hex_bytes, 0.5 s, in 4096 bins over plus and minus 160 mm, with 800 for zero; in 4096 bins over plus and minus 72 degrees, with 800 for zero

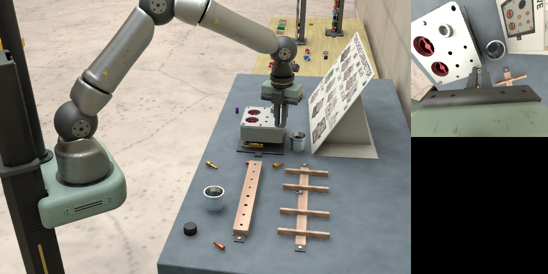R 199 645 1300, 0 100 0, 89 0 -46, 9. Base. Camera 746, -2 47 88, 100 4 0

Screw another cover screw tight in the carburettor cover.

8018007F77FF802D57FFF800800800
